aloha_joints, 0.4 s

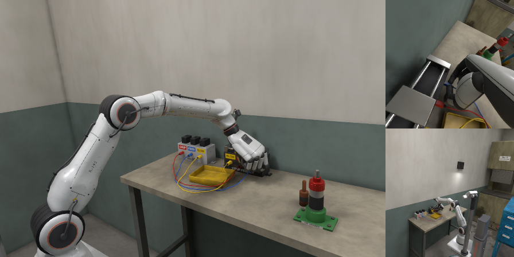R joints 15 33 73 -48 70 76, 747 -259 893, 25 14 -96, -6 -99 -16, 0, tips 23 53 154, 26 78 157, 10 64 89, -14 61 79, -31 60 72. Torso joints 365. Base. Camera -212 -705 1355, 77 59 -24, 59 -80 -8
[0.260, 0.572, 1.268, -0.846, 1.225, 1.331, 0.00, 0.023, 0.053, 0.154, 0.026, 0.078, 0.157, 0.010, 0.064, 0.089, -0.014, 0.061, 0.079, -0.031, 0.060, 0.072, 0.365, 0.000, 0.000, 0.000]

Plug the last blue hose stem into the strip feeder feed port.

[0.254, 0.617, 1.197, -0.851, 1.254, 1.312, 0.00, 0.028, 0.080, 0.138, 0.032, 0.052, 0.139, 0.009, 0.064, 0.089, -0.015, 0.062, 0.080, -0.030, 0.059, 0.073, 0.365, 0.000, 0.000, 0.000]
